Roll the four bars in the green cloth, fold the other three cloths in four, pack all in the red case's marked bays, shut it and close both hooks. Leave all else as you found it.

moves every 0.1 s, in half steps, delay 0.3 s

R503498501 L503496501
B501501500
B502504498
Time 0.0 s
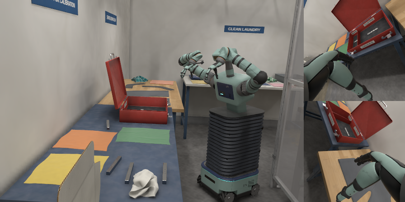C514 R576584823500600500412500452081t513490603i518589604m503590605e576557904 L606571725500600500588500548081t513510603i518411604m503410605e681563700

B505509496
B508513495
L502500495 B510517494
B512522492
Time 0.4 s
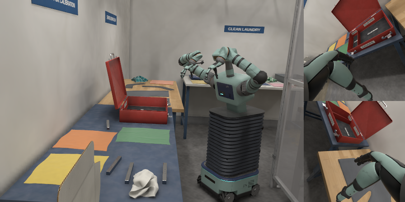C514 R576584823500600500412500453081t513490603i518589604m503590605e576557903 L606570725500600500588500547081t513510603i518411604m503410605e681563699

B515526490
B517529489
B519533488
B521537486
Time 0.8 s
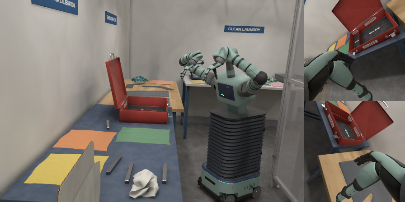C514 R576584815500600500411500455081t513490603i518589604m503590605e577558897 L603571717500600500589500546081t513510603i518411604m503410605e678563691

B524540485
B526543484
B528547482
B529549481
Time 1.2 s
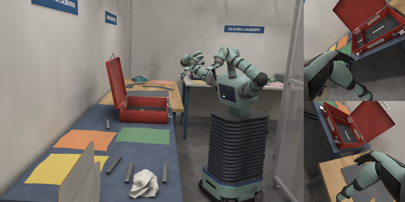C514 R574584802500600500409500458081t513490603i518589604m503590605e579558885 L598570703500600500591500542081t513510603i518411604m503410605e672563675

B530552481
R503496501 B532554480
B534556479
B535558478
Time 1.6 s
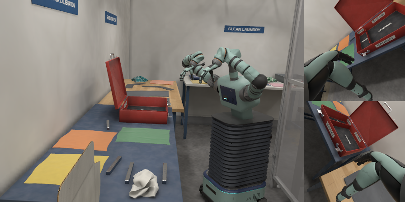C514 R571584784500600500407500463081t513490603i518589604m503590605e580558867 L589571683500600500593500537081t513510603i518411604m503410605e662563653

B535560477
B536561477
B538563476
B538563476
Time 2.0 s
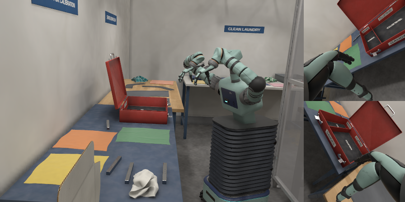C514 R567584763500600500405500469081t513490603i518589604m503590605e581558845 L578571661500600500595500531081t513510603i518411604m503410605e649563626

B537563476
B538563476
B538563476
B538563476
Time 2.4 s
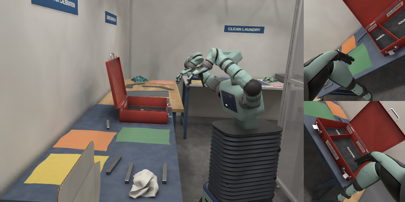C514 R560584740500600500403500477081t513490603i518589604m503590605e580558821 L564571637500600500597500524081t513510603i518411604m503410605e632563598

B537562476
B536561477
B536561477
B535559478
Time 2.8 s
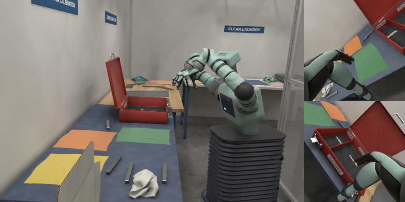C514 R551584717500600500401500484081t513490603i518589604m503590605e578558797 L548571615500600500599500516081t513510603i518411604m503410605e613563570

B534556479
B533554479
B531552480
B529550481
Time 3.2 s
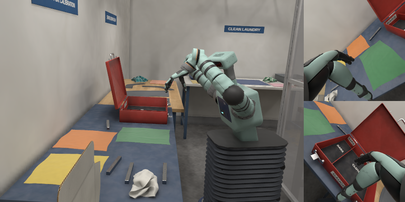C514 R543584699500600500401500490081t513490603i518589604m503590605e574557774 L533571597500600500599500510081t513510603i518411604m503410605e593563545

B528547482
B526544483
B524541485
B522538486
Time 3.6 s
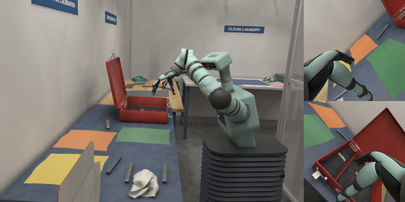C514 R532584679500600500400500497081t513490603i518589604m503590605e569557754 L515571578500600500600500503081t513510603i518411604m503410605e574563525

B520534487
B517530489
B515526490
B513522491
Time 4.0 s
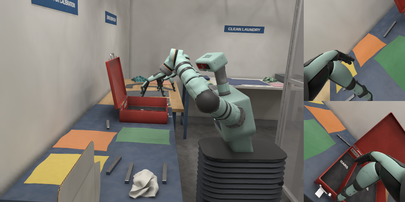C514 R524584666500600500400500501081t513490603i518589604m503590605e564557739 L503571566500600500600500499081t513510603i518411604m503410605e558563509

B511518493
B508514495
B505509497
B503505498
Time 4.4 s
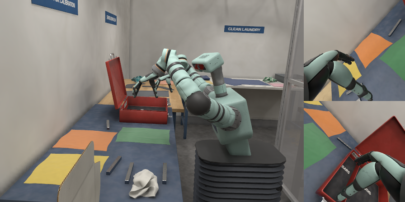C514 R519584658500600500400500504081t513490603i518589604m503590605e561557729 L495571559500600500600500496081t513510603i518411604m503410605e547563500

hold
hold
hold
hold
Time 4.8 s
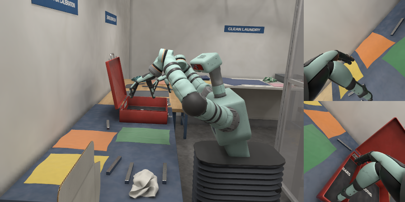C514 R517583656500600500400500505081t513490603i518589604m503590605e559557726 L492571556500600500600500495081t513510603i518411604m503410605e543563497

hold
R484500493t500501500i500499500m500498500 L507500484497500499500t500499500i500501500m500501500
R467504487500498500500t500506502i500496501 L513502469495500498500t500494501i500504501m500502500
R456506481500496500500t500501501i500499501 L518506458491500495500t500499501i500501501
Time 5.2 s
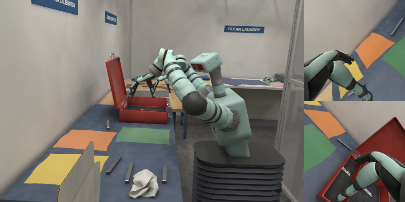C514 R518584656500600500400500505081t513490603i518589604m503590605e559557726 L492571557500600500600500495081t513510603i518411604m503410605e543563497

R448508478501496502500t500508502i500495501m500498500 L519506449490500496500t500492502i500506502m500502501
R439510477501496502500t500519503i500488503m500494501 L520506442487500494500t500484502i500511502m500505500
R434510475499496503500t500504500i500497500m500495500 L523508439487500494500t500495500i500504500
R429510473499494503500t500499499m500496500 L524510436486500493500i500499499
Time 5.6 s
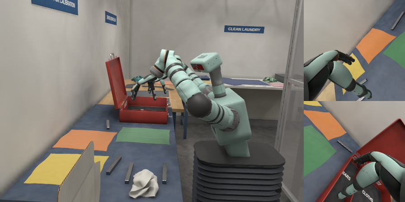C514 R509585653501600500400501503081t513492604i518587605m503588605e555558723 L495572550503600495600497495081t513507604i518413605m503412605e547564494

R426510471499494503500i500502498m500496499 L524510432486500493500t500503499i500494498m500505500
R424512472501494502500i500497498m500496500 L526510429486500493500i500495498m500505500
R426512471t500501499m500495500 L526510429484500493500t500496500i500499498m500505500
R429512473499496503500t500507499i500499499m500495500 L526508431484500493500i500502499m500505500
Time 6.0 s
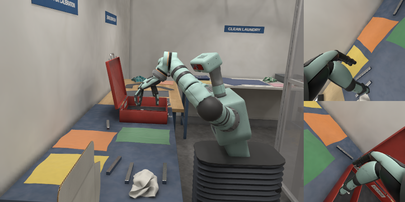C514 R494588647501600500400501500068t513500606i518579607m503582605e546560717 L499575535507599486600492495068t513500605i518422607m503417605e556565488

R431510474499494503500t500505500i500496500m500495500 L525508434486500493500t500495500i500497499m500502500
R435510478499494503500t500503500i500495500m500495500 L524510436486502493500t501482499i500506501m500507500
R442508480t500504500m500495500 L523508439486502493500t500497500i500501499m500504500
R452506483499498503500i500496500m500495500 L523508444487500494500t500499500i500507499m500505500
